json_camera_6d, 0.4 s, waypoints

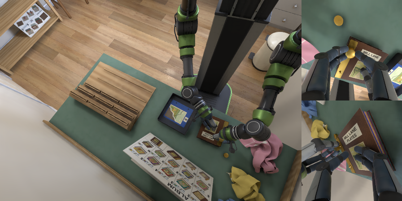R 337 151 925, 47 78 41, -31 -29 90, 12, tips 0 -15 145, 12 14 147, -12 14 147. L 378 209 892, 4 42 91, -99 -10 9, 16, tips 0 16 145, 12 -16 146, -12 -18 147. Base. Camera 1011, -12 -35 -93
{"right": {"position": [0.337, 0.151, 0.925], "rotation": [-0.825, 0.555, -0.109, -0.314, -0.290, 0.904], "gripper": 0.012, "thumb": [0.000, -0.015, 0.145], "index": [0.012, 0.014, 0.147], "middle": [-0.012, 0.014, 0.147]}, "left": {"position": [0.378, 0.209, 0.892], "rotation": [-0.132, 0.901, -0.413, -0.990, -0.101, 0.095], "gripper": 0.016, "thumb": [0.000, 0.016, 0.145], "index": [0.012, -0.016, 0.146], "middle": [-0.012, -0.018, 0.147]}, "base": [0.000, 0.000, 0.000]}

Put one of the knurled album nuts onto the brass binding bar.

{"right": {"position": [0.339, 0.153, 0.939], "rotation": [-0.823, 0.558, -0.103, -0.306, -0.284, 0.909], "gripper": 0.030, "thumb": [0.000, -0.015, 0.145], "index": [0.012, 0.031, 0.149], "middle": [-0.012, 0.032, 0.150]}, "left": {"position": [0.377, 0.211, 0.896], "rotation": [-0.132, 0.902, -0.412, -0.990, -0.101, 0.096], "gripper": 0.001, "thumb": [0.000, 0.010, 0.143], "index": [0.012, -0.012, 0.144], "middle": [-0.012, -0.011, 0.144]}, "base": [0.000, 0.000, 0.000]}
